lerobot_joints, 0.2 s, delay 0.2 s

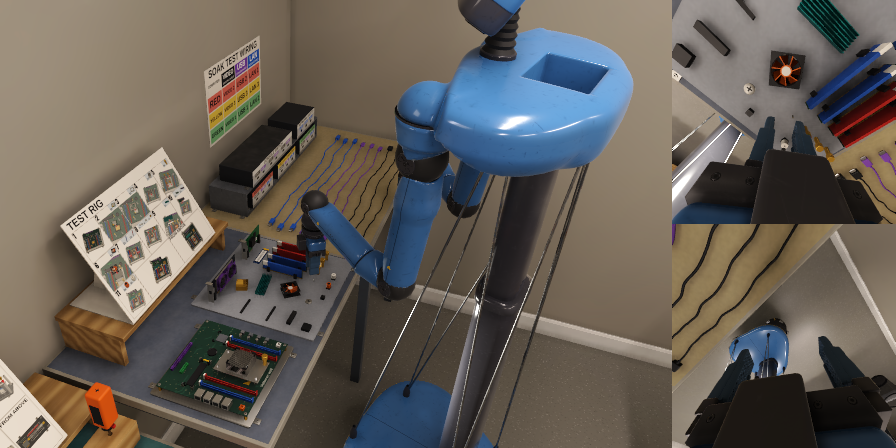R joints 35 0 114 0 -113 -18, 360 -411 95, 0 0 -100, -29 -96 0, 94. L joints -13 -3 113 0 -110 63, 403 140 75, 0 0 -100, 77 -64 0, 27. Torso joints 831. Base. Camera -344 1247 1178, 42 -70 -58, -83 -55 5
{"right_j1.pos": 35.1, "right_j2.pos": -0.3, "right_j3.pos": 113.8, "right_j4.pos": 0.2, "right_j5.pos": -113.4, "right_j6.pos": -18.0, "right_grip.pos": 100, "left_j1.pos": -13.4, "left_j2.pos": -2.6, "left_j3.pos": 112.5, "left_j4.pos": -0.2, "left_j5.pos": -109.9, "left_j6.pos": 63.3, "left_grip.pos": 29, "t1.pos": 831.4, "forward.pos": 0.0, "left.pos": 0.0, "turn_left.pos": 0.0}

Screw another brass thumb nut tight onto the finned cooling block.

{"right_j1.pos": 35.1, "right_j2.pos": -0.4, "right_j3.pos": 113.9, "right_j4.pos": 0.3, "right_j5.pos": -113.4, "right_j6.pos": -18.0, "right_grip.pos": 100, "left_j1.pos": -20.9, "left_j2.pos": 2.0, "left_j3.pos": 106.6, "left_j4.pos": 0.3, "left_j5.pos": -108.3, "left_j6.pos": 94.3, "left_grip.pos": 29, "t1.pos": 831.4, "forward.pos": 0.0, "left.pos": -0.1, "turn_left.pos": 0.0}
